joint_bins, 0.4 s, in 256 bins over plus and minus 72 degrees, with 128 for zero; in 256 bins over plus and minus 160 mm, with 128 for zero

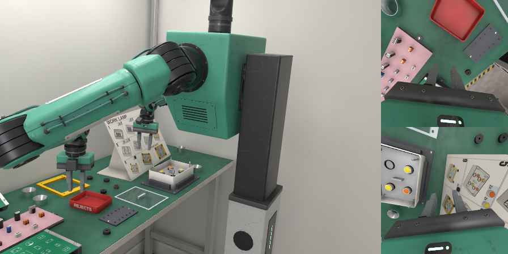R joints 76 50 -106 111 -111 66 -49, 502 -234 140, 4 4 -100, 90 43 5, 38. L joints 48 56 -78 121 58 -82 4, 425 248 130, 0 0 -100, -87 -49 0, 29. Torso joints 799. Base. Camera -411 1011 635, 46 -85 -24, -87 -49 6

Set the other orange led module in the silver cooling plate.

130 146 128 119 137 126 129 89 128 128 128 128 128 128 128 68 127 128 128 128
